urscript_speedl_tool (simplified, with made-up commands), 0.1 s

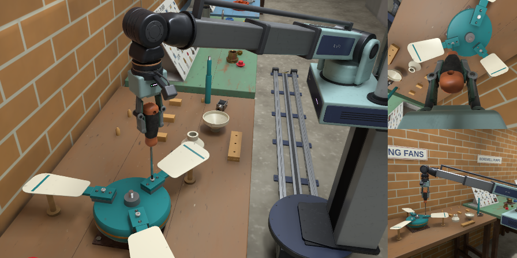R -95 445 715, 0 100 0, -80 0 -60, 35. Base. Camera 1601, 1 54 84, 100 -2 0

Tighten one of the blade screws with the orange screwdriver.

speedl(in_tool([0.004, 0.005, 0.000, 0.01, 0.01, 1.87]), a=5)
rq_move(188)
set_base([0.000, 0.000, 0.00])
